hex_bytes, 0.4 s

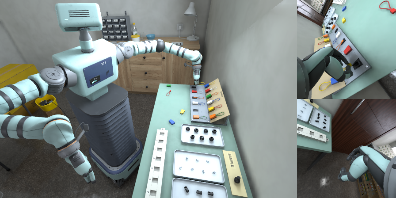R -237 525 248, 0 100 0, 64 0 -77, 16, tips 14 19 91, 14 60 92, 5 36 62. L 321 643 970, 16 98 13, 8 -14 99, 0, tips 14 -29 90, 16 -46 92, 5 -36 59. Base. Camera 688, -4 62 79, 100 6 0

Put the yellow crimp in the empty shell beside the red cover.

800800800800800800CA780080080080080080080080080088A7EF8B47FD8FA7F3FEC800800800800800800800800800800800800
